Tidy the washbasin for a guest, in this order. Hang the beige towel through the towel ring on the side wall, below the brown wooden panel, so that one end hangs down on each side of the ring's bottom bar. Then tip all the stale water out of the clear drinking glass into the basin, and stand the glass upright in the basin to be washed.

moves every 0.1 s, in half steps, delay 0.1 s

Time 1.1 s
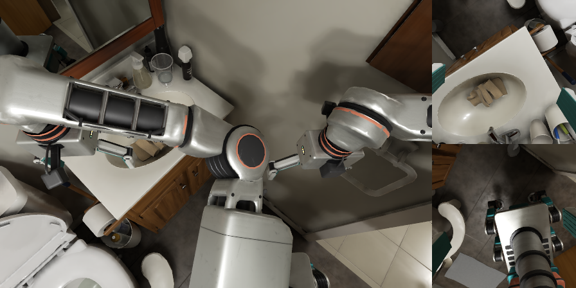C564 R556634298500600500600500507144e637551278 L436623296500600500400500493144e511595293

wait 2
L497502505500504500500
L492506511502508502500
L486510520503514505500
L480514529505520507500
L476518540506526509500
L471522551508534512500
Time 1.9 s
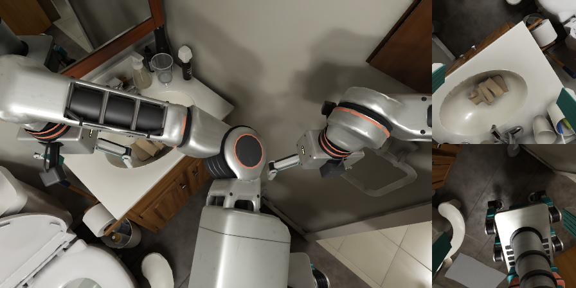C564 R556634298500600500600500507144e637551278 L434624299498600501400498499144e510597293

L467528561509540514500
L464534568509546516500
L461538574509552518500
L463542582508558520500e478566506
L464548589508562522500e479570504
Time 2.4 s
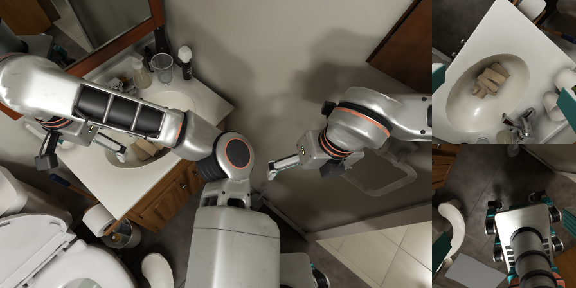C564 R556634298500600500600500507144e637551278 L427630311490599508405488527144e506607295

L469554594510568522500e477578502
L472560598510572522500
L478566600508576522500
L486572601508576522500
L494580601508578522500e473596484
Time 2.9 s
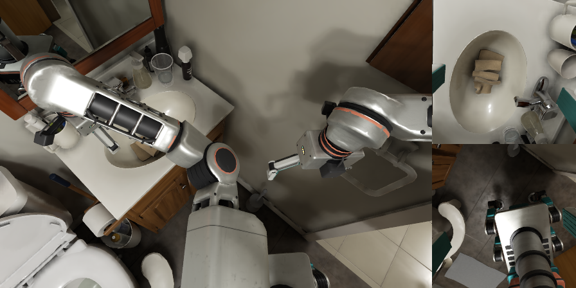C564 R556634298500600500600500507144e637551278 L421641330482596520431474567144e501622295

L503586598508580520500e469598480
L512592592506580520500e468598475
L519598586507578518500e471592474
L529600579507576514500e474590468
L535602570508574512500e476584469
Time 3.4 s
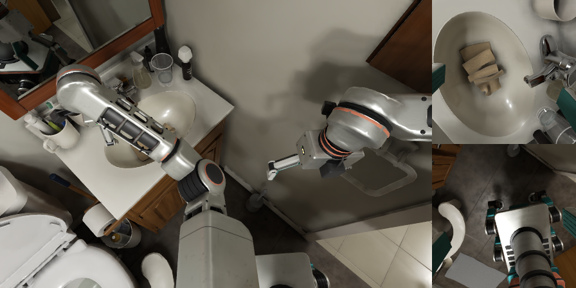C564 R556634298500600500600500507144e637551278 L421658350484593532481465592144e494640292

L541602559509570508500e477580465
L545602550509566506500e479576463
L547598540509560504500e479570463
L547592530510554502500e481562463
L544586523508548502500e484556466
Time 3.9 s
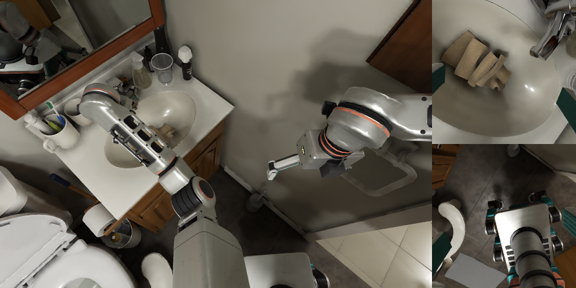C564 R556634298500600500600500507144e637551278 L429679362496591541528462588144e489655285

L542578517508544500500e484548468
L539568510506538499500e487542471
L533558507507530497500e489534475
L526544503505524497500e492526478
L520534502505516497500e493520484
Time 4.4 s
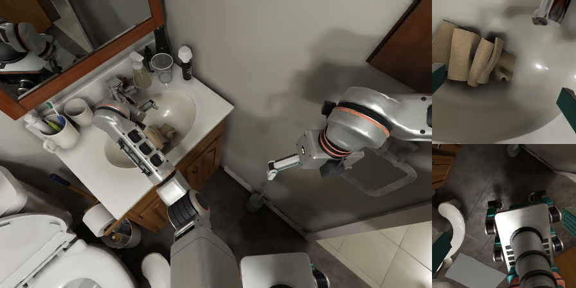C564 R556634298500600500600500507144e637551278 L437695366509589544553458573144e486665279

L512522500502512498500
hold
hold
hold
hold
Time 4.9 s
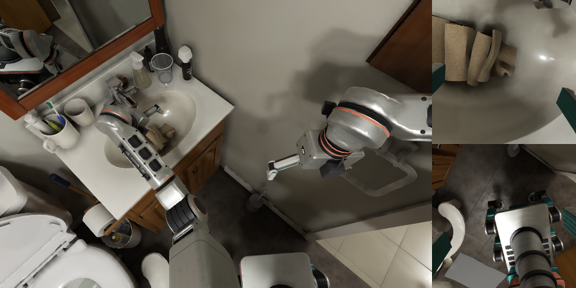C564 R556634298500600500600500507144e636551278 L440699366514588545559456568144e485667277

Re507516516
Re513536535
Re519552549
hold
hold
hold
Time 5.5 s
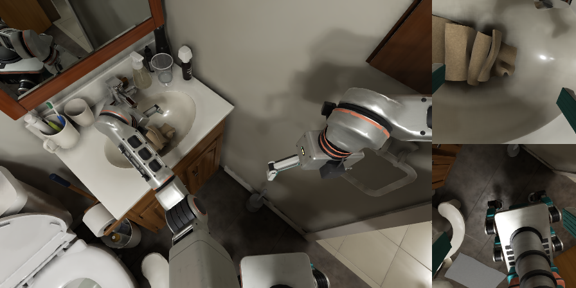C564 R556634297500600500600500507144e637552280 L440699366514588545559456568144e485667277

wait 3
R497490504
R488468508502500500500
R476432509506502501500
R460392504507502504500
R450360496509502506500
R446340485507502507500
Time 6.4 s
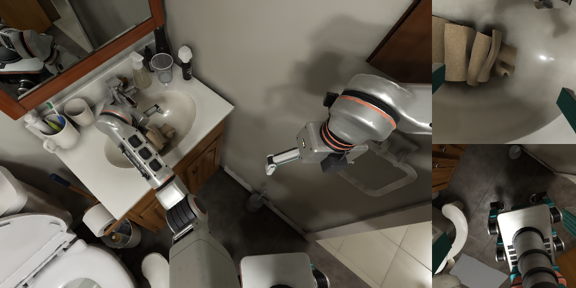C564 R553625299499600502600501506144e635549276 L440699366514588545559456568144e485667277

R446338473506502509500
R451348461504500511500
R460374457
R475410464501498506500
R486450479
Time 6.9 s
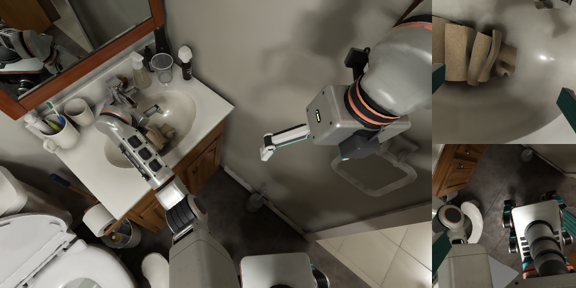C564 R543593293493600506600507506144e627542265 L440699366514588545559456568144e485667277

hold
R498496498500500502500
R498500500
L500500500
R500500500
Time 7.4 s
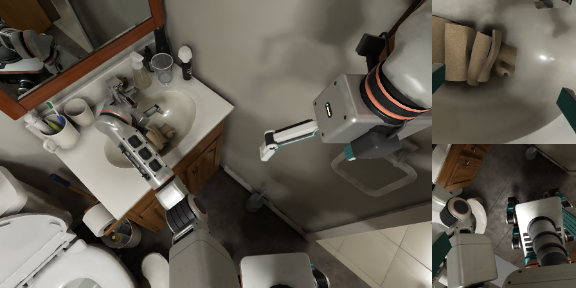C564 R541587290491599506599508506144e625540262 L440699366514588545559456568144e485668277

L502512502500500500460
L506548509500500500460
L511586518500500500460
L513610525
L500500500500500500460
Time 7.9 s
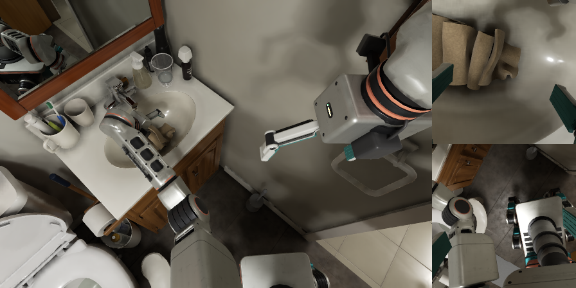C564 R541587290491599506599509506144e625540262 L441708368515588544559456568117e486668277

L496462491500500500460
L492440488502500500460
L501486494500500500460
L498500500500500500460
hold
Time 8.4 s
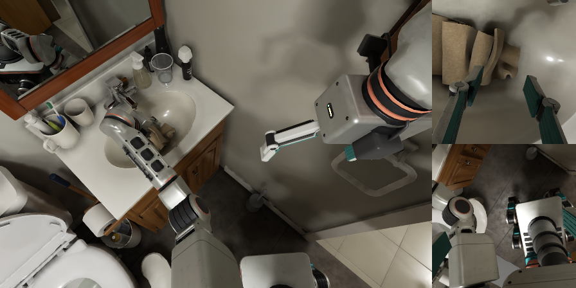C564 R541587290491599506599509506144e626540262 L441705367515588545559456568055e486668277

L500498500
R500498498
R503486505504502503500
R514452513508510510500e527480479
R531404520516518522500e551464459
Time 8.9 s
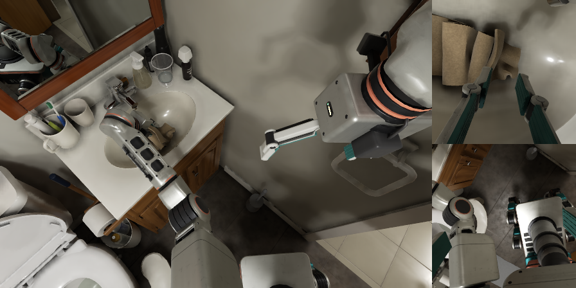C564 R541586291490599507599509506144e626540262 L441706367515588545559456568036e486668277

R545368521520524531500e568452444
R545370517518524530500e569458441
R533404511514516521500
R515448505508508512500
hold
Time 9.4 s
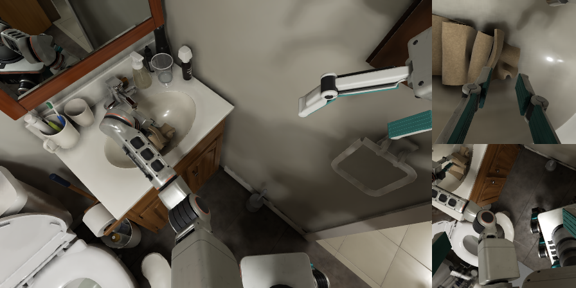C564 R548564294475595521596526494144e637533252 L441705367515588545559456568036e486668277

hold
hold
hold
R500500500 L503534507
L500500500
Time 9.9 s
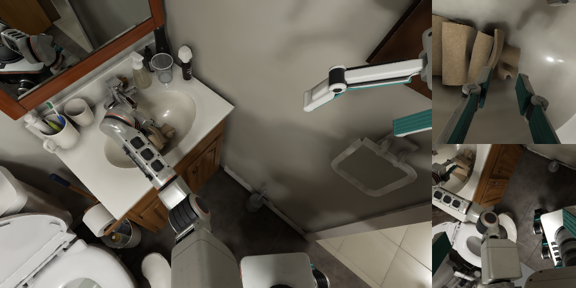C564 R549563294474594522596528494144e638532251 L441706367514588545559456568036e486668277

hold
hold
hold
hold
hold
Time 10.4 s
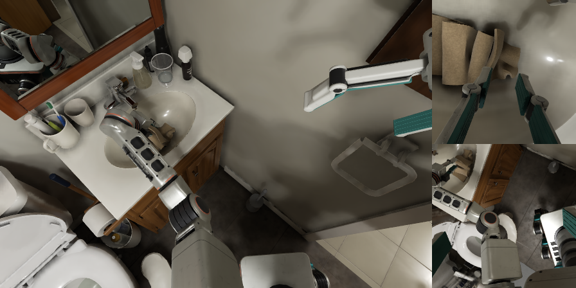C564 R549563294474594522596528494144e638532251 L441705367514588545559456568036e487668277

L500504502
L501516506e491508492
L503540515500500502500e481516484
L506566520e473524472
L509580518e470526467
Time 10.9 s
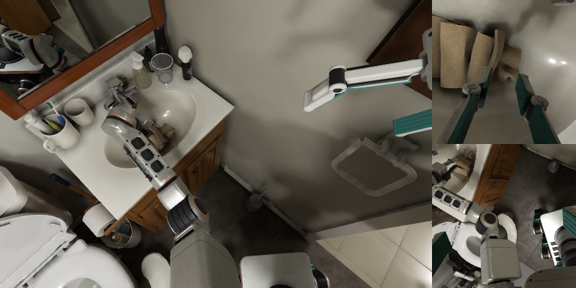C564 R549563294474594521596528494144e638532251 L441709369514589544559457568036e485668277

L510574512502498500500e475526471
L509552506e484520478
R500500500 L505528503502498498500
hold
hold
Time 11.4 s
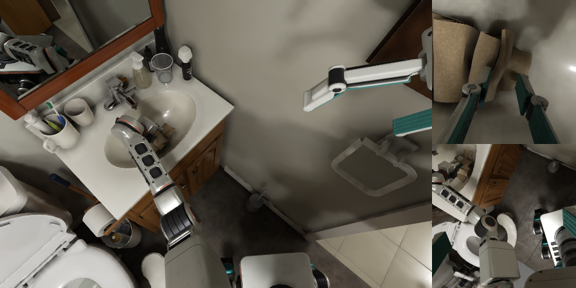C564 R549563294474594521596528494144e638532251 L443721371514588545559456568036e480672272

hold
hold
L499506504
L498520510
L498538518
L503550525
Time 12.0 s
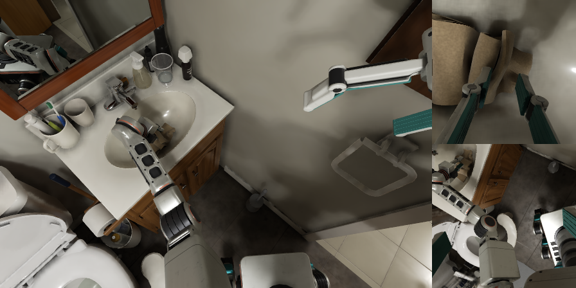C564 R549563294474594522596528494144e638532251 L442722371514588545558456568036e480672272

L511552527e508478520
L512538521
L510522512
hold
hold
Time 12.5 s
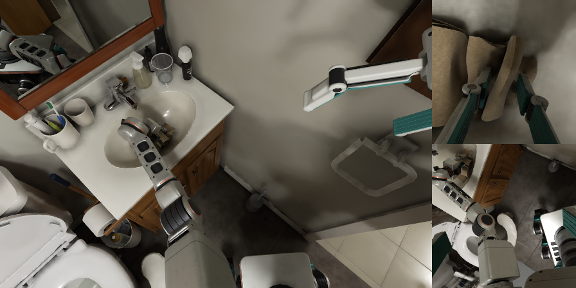C564 R549563294474594522596528494144e638532251 L444730376514588545558456568036e481668276

hold
hold
L502504500500500500464
hold
hold
L500502500
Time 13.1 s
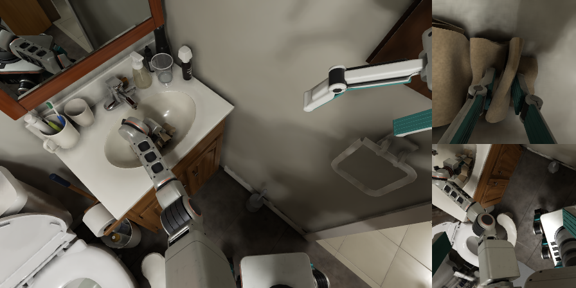C564 R549563294474594521596528494144e638532251 L444731376514588545558456568013e481668276

hold
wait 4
L498494500
L494484501502498500500
L489470502502496498500
L487452502505494497500
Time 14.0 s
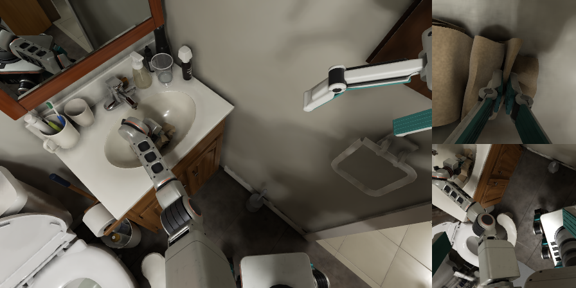C564 R549563294474594521596528494144e638532251 L444730376514588545558456568005e481668276

L485434501507492495500
L486416499509490496500e500508492
L488400498509488494500e498510491
L493382494512488492500e496510491
L500368490514490491500e497510493
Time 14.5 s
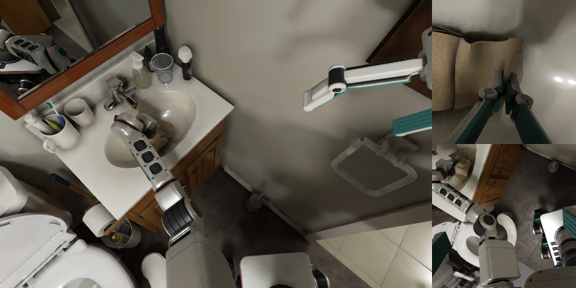C564 R549563294474594521596528494144e638532251 L441716376512586550553452570005e482669275

L511358486516492489500e498510491
L525350478519494487500e498510491
L538344473519494487500e498510491
L552344466519498486500e498510489
L566346458519500486500e496510489
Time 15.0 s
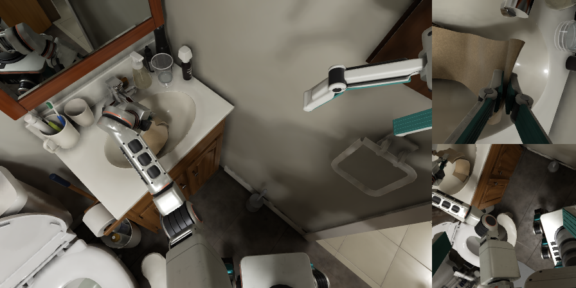C564 R549563294474594521596528494144e638532251 L444687372514578561545441567005e482672273

L577352450521504486500
L587360442521506486500
L594372437519508486500
L597386434517510487500
L593400433517512487500
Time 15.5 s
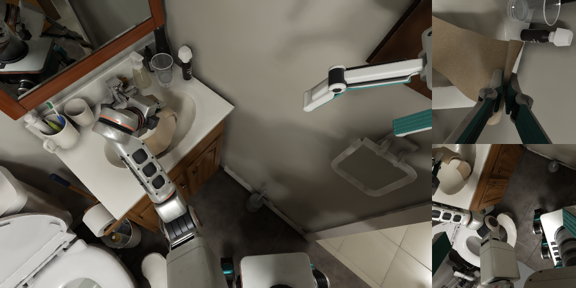C564 R549563294474594521596527494144e638532251 L459657362520567571540428557005e482675270

L589414434515514489500
L582430439512514490500
L570444447510512492500
L556458456507510493500
L541470468505508495500
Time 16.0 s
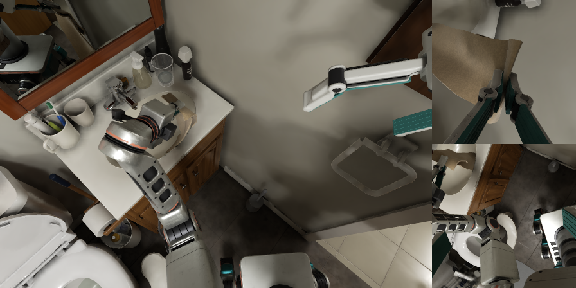C564 R549563294474594521596528494144e638532251 L477640349529559576539421546005e481676268

L525482478
L512492490
hold
hold
hold
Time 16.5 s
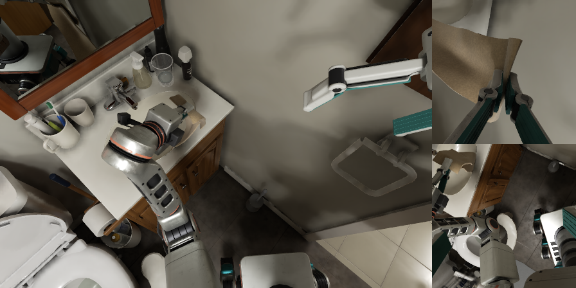C564 R549563294474594521596528494144e638532251 L482636345533557576539419544005e480676268

L500500500502500500500
hold
hold
L502498500
L506496501502500498500
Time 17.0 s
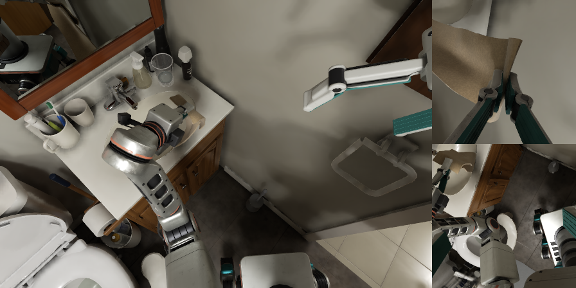C564 R549563294474594521596528494144e638532251 L483636345533556576539419543005e481677268

L515492505502498498500
L525486509503496496500
L536480511505494497500e524496511
L548476514505494495500e528496512
L558472516507492495500e530496512
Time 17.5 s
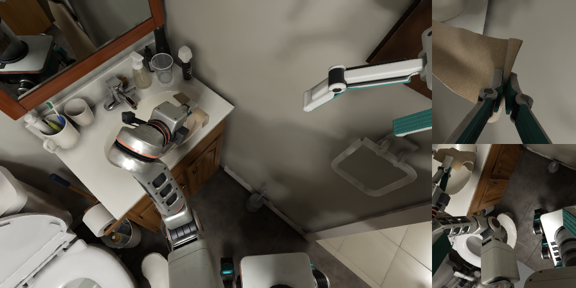C564 R549563294474594521596528494144e638532251 L486634346532555577538418543005e483676269

L570466516507490493500e534494513
L582462517507488493500e534494513
L591458514510488492500e534492513
L600456510510488492500e530492514
L609456506512488490500e526490513
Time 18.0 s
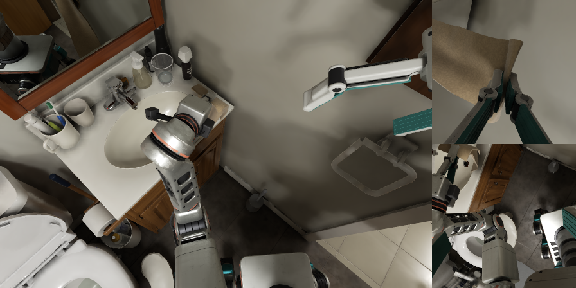C564 R549563294474594522596527494144e638532251 L500627349528551581532415542005e489675272

L616458501512488490500e520486514
L620460494512488490500e513484515
L623462488512490490500e507478518
L626466481512494490500e500472518
L630472473512496490500e498468522
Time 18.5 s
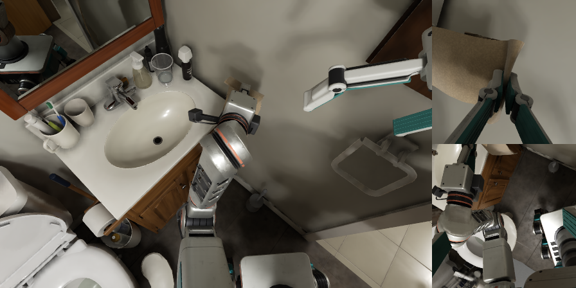C564 R549563294474594521596527494144e638532251 L524619350522543587523411538005e492671276

L633478466512500490500e497464524
L635486456514502491500e497462526
L637494448512506490500e499458526
L639502440513510488500e499458524
L637510430513514488500e503458523
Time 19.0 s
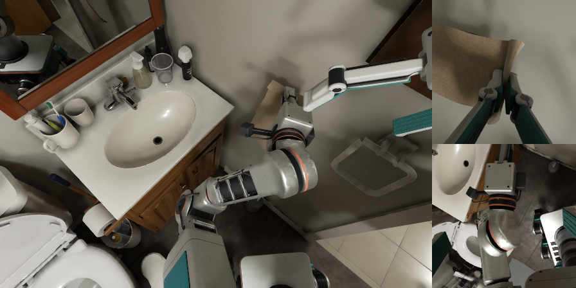C564 R549563295474594521596527494144e638532251 L551615343523534591517406531005e490663281

L634522423513518488500e504460519
L627532416512520490500e507466518
L620542412512524490500e504470513
L608548410510526490500e502474511
L596554409508528489500e498476508
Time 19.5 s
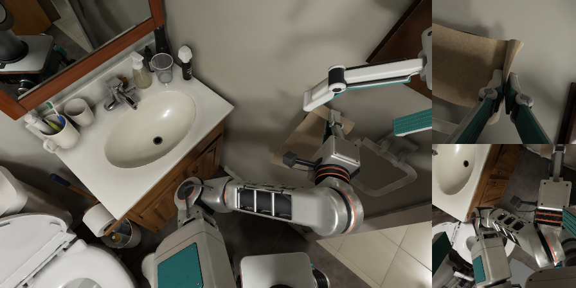C564 R549563295474594521596527494144e638532251 L578619327534524591513403520005e491654286

L581558412508528491500e495482505
L568558416506526491500e493486505
L556558424506524493500e493488503
L547554430506522493500e491490502
L537552436505522495500e492490500
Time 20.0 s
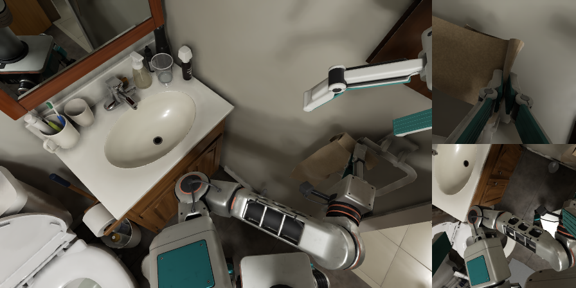C564 R549563294474594521596527494144e638532251 L595630310551516585510401513005e491650288

L530546443503520495500e492492500
L522542449503516495500e493494503
L519536459503514496500e496494501
L513530466503510496500e496496501
L509522475502508498500e496496499
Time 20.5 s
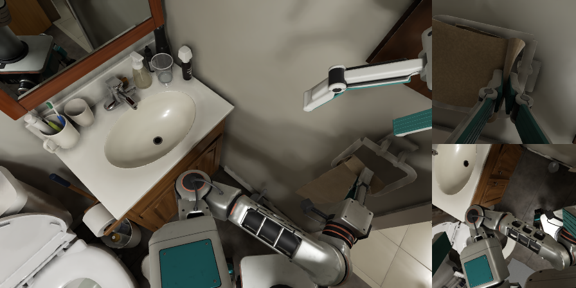C564 R549563294474594521596528494144e638532251 L602640298561511578507401509005e490648288

L506516483502506498500e496498499
L504510491
hold
hold
hold
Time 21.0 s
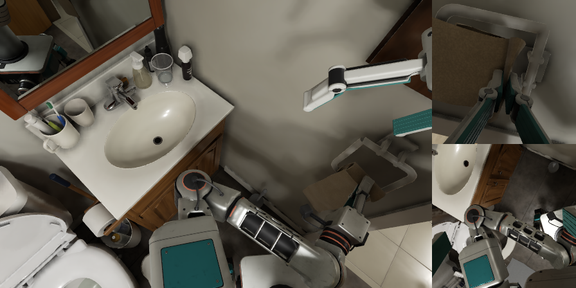C564 R549563295474594521596528494144e638532251 L603643295564510576507401507005e489648288

hold
hold
hold
hold
hold
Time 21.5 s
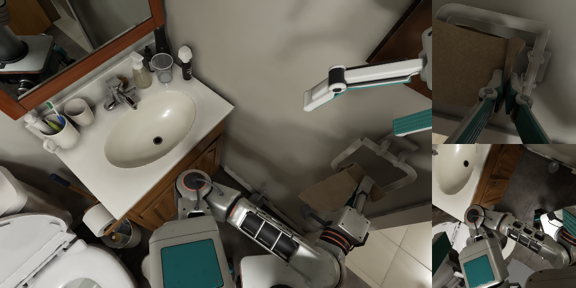C564 R549563294474594521596528494144e638532251 L603643295564510576507401507005e489648288

hold
hold
hold
hold
hold
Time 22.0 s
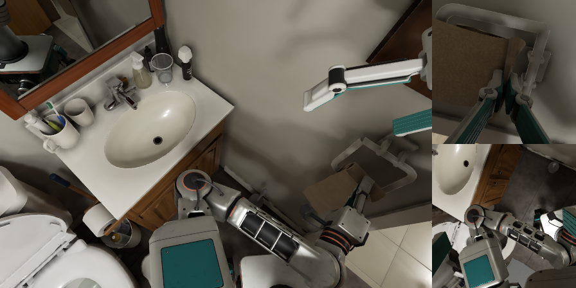C564 R549563294474594521596528494144e638532251 L603643295564510576507401507005e489648288

hold
hold
hold
hold
hold
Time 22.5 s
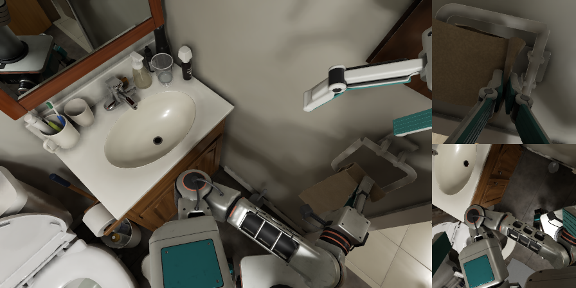C564 R549563294474594521596528494144e638532251 L603643295564510576507401507005e489648288

hold
hold
hold
hold
hold
